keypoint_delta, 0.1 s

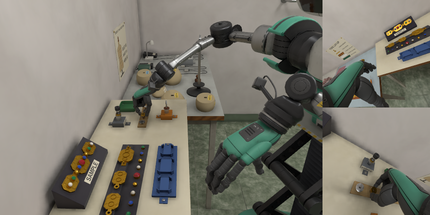R -103 533 959, 1 100 0, -94 1 33, 7, tips 16 31 125, 16 62 126, 7 44 68, -10 41 60, -21 40 54. L 143 395 417, 0 100 0, 97 0 24, 96, tips 15 12 123, 21 -106 124, 4 -106 125, -12 -107 122, -28 -104 102. Base. Camera 1388, -2 47 88, 100 5 0

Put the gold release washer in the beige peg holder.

R500505500493500503506500498t500506499i501494498r500500500l500500500 L500500500 B500500500
